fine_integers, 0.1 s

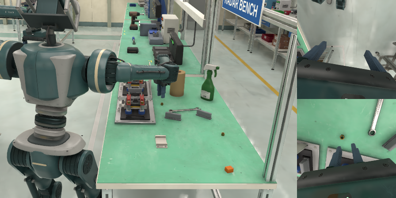R 552 -370 922, 0 0 -100, -72 -70 0, 28. L 328 256 1162, 0 0 -100, 0 100 0, 110. Base. Camera -1142 -662 1619, 90 19 -39, 22 -97 3
55169,-37041,92243,28892,-12254,56,2804,32804,25621,116244,-7,-31416,21,11000,0,0,0

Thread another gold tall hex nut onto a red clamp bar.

55225,-36997,92212,28887,-12330,27,2804,32807,25630,116235,-7,-31413,21,11000,12,9,2
